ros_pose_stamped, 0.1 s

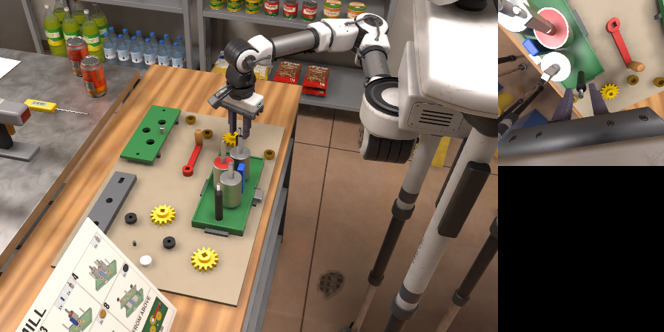R 590 -129 142, 0 0 -100, 94 -35 0, 30. Base. Camera 372 836 938, 14 -72 -68, -98 -22 3
pose: {position: {x: 0.5897, y: -0.1290, z: 0.1416}, orientation: {x: -0.820, y: -0.572, z: -0.003, w: 0.001}}
gripper: {position: 0.0301}
base: {forward: 0.0000, left: 0.0000, turn_left: 0.000}

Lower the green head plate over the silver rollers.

pose: {position: {x: 0.5946, y: -0.1303, z: 0.1746}, orientation: {x: -0.818, y: -0.576, z: -0.003, w: 0.001}}
